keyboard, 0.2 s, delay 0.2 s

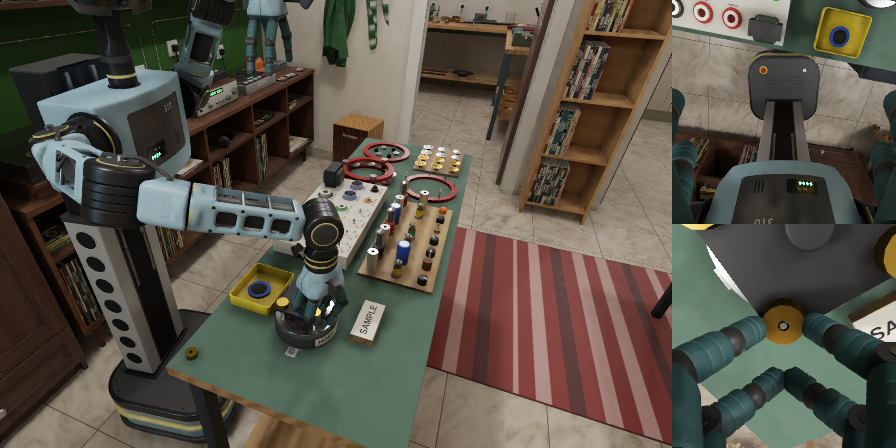R -15 577 532, 0 100 0, 80 0 60, 18, tips 17 -17 130, 19 18 131, -19 6 128, -19 -6 128. L -129 171 851, 0 100 0, -19 0 -98, 112, tips 19 66 131, 19 -66 131, -19 -66 131, -19 66 131. Base. Camera 680, 2 56 83, 100 -3 0

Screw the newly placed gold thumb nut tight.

R> z3 thumb -1 -11 3 index 1 17 6 middle 0 7 2 ring 0 -7 2
